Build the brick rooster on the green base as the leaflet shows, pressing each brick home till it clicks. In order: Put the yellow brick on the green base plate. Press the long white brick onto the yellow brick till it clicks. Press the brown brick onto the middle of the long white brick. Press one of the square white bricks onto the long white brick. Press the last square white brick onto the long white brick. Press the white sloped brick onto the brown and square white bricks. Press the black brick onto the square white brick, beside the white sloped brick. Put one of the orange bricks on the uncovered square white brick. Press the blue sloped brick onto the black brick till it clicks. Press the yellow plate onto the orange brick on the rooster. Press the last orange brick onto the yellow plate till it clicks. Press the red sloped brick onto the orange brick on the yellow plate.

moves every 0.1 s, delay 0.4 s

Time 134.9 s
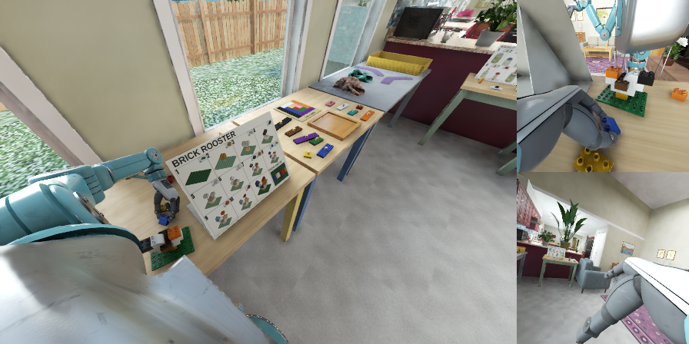C546 R648568269541571558587450500072t515488623i516605624m506543575e579606208 L413642329483577438404500527017t515476625i515432626m507456574e397574308 E536546

L499479500500493500500m500500497
L499475499500489500500i503517495m500500497
L499475499500486500500i503518494m500500497
L501477499500484500500
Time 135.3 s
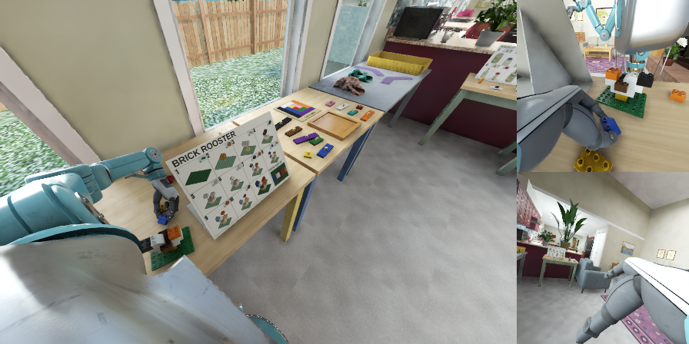C546 R648568269541571558587450501072t515488623i516605624m506543575e579606208 L413639329484577438403500526015t515475624i515435625m507456571e395571307 E536546

L503479498500483500500m500500497e482480483
L503480495500483500500
L503480493500482500500
L504481493500482500500m500500497
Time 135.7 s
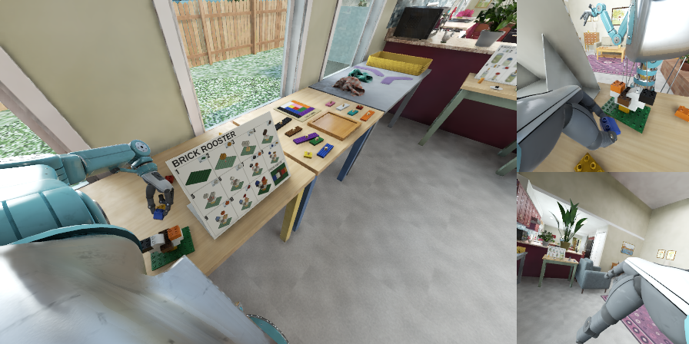C546 R648568269541571558587450501072t515488623i516605624m506543575e579606208 L413629329496577436400500507015t515475624i515434625m507456568e387559304 E536546

L506483492500482499500
L507485491500482499500e492514461
L509488489500482500500e496519459
L510490488500482500500e499519459
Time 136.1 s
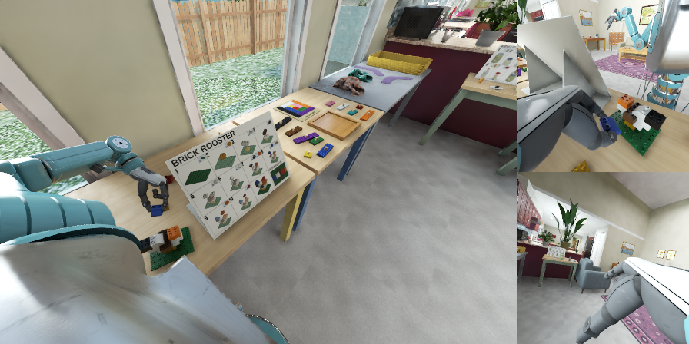C546 R648568269541571558587450501072t515488623i516605624m506543575e579606208 L416620326512577438402500481015t515475624i515435625m507456565e379558290 E536546

L512492487500483500500e502519459
L513493486500483500500e505519459
L514495486500482499500e507516459
L514496484500482499500e510515458
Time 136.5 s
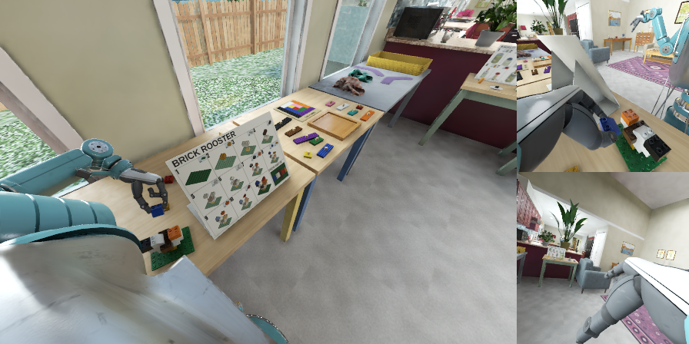C546 R648568269541571558587450500072t515488623i516605624m506543575e579606208 L420615322528577443410500456015t515475624i515435625m507456563e377565273 E536546

L515498483500482500500e514516457
L517499482500483500500e516513457
L518500482500484499500
L517500483500486499500e517506464
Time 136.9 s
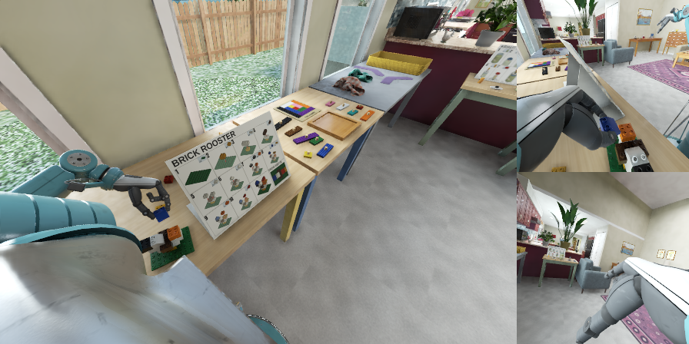C546 R648568269541571558587450501072t515488623i516605624m506543575e579606208 L426612316542577452425500434015t515475624i515435625m507456563e380572255 E536546

L510500489500492500500e513506478
L504500496500497500500
hold
hold
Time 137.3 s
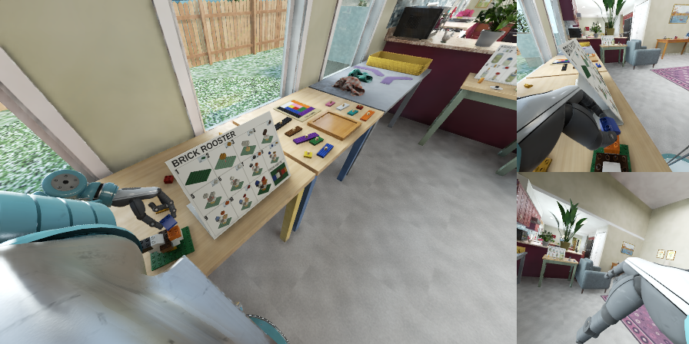C546 R648568269541571558587450500072t515488623i516605624m506543575e579606208 L434612309552577464443500418015t515475624i515435625m507456563e387577237 E536546

hold
B500499505
B501498513
B502498522
B503497531
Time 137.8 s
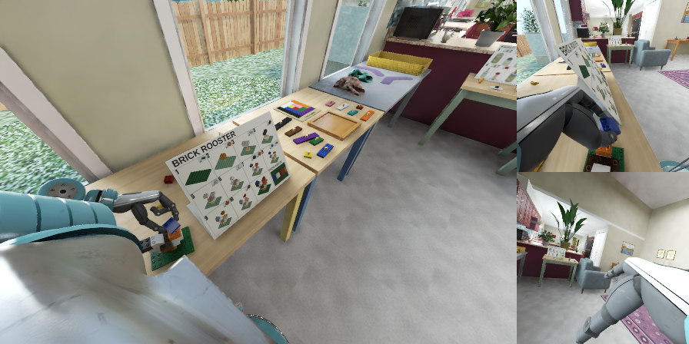C546 R648568269541571558587450501072t515488623i516605624m506543575e579606208 L435612308553577465445500416015t515475624i515435625m507456563e389578235 E536546

B503496539
B503495547
B504495554
B505494560
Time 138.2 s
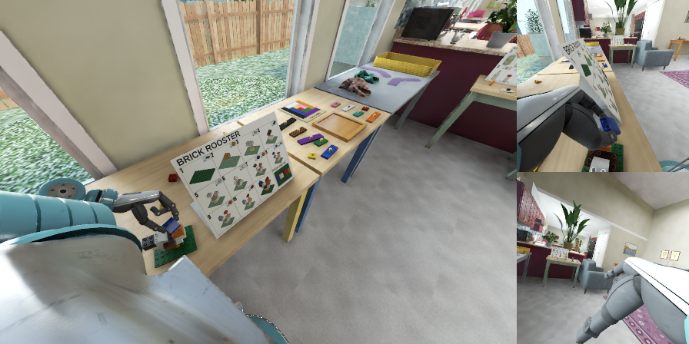C546 R648568269541571558587450501072t515488623i516605624m506543575e579606208 L435612308553577465445500417015t515475624i515435625m507456563e389578235 E536546

B506493566
L500500500 B506493571
B506493574
B506493576
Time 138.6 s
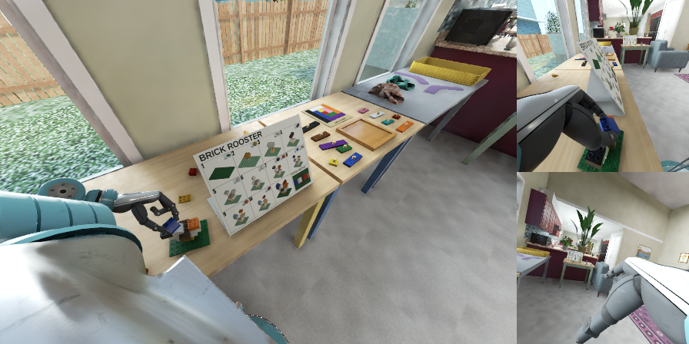C546 R648568269541571558587450500072t515488623i516605624m506543575e579606211 L435612308553577465445500416015t515475624i515435625m507456563e389578233 E536546

B506492579
B506492580
B507492579
B507493577
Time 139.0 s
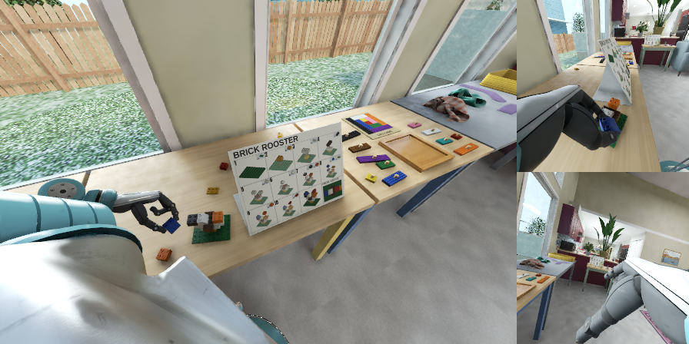C546 R648568269541571557587450501072t515488623i516605624m506543575e579606208 L435612308553577465445500416015t515475624i515435625m507456563e389578235 E536546

B506493575
B505493572
B505493568
B505494562
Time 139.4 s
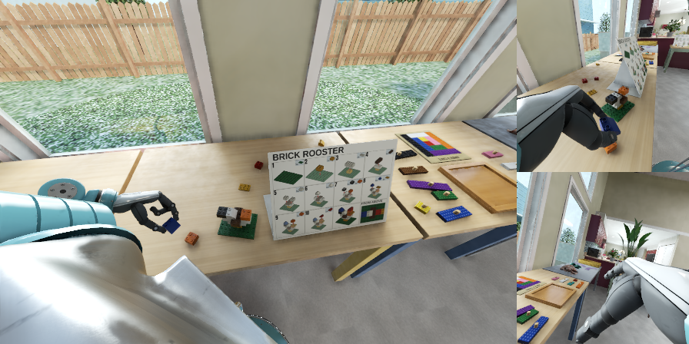C546 R648568269541571557587450500072t515488623i516605624m506543575e579606208 L435612308553577465445500416015t515475624i515435625m507456563e389578235 E536546

B505494556
B504495549
B503496541
B503497533
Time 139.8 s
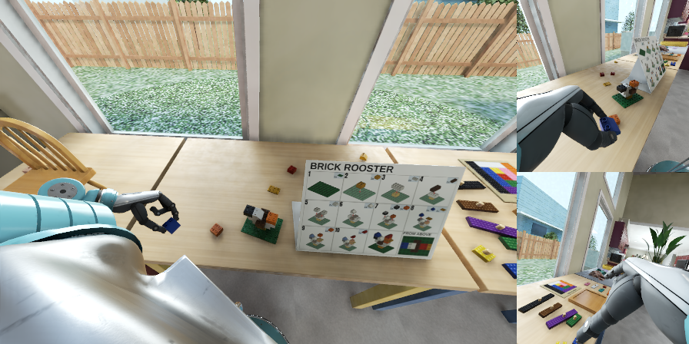C546 R648568269541571557587450500072t515488623i516605624m506543575e579606208 L435612308553577465445501416015t515475624i515435625m507456563e389578235 E536546

B502497525
B501498516
B500499507
hold
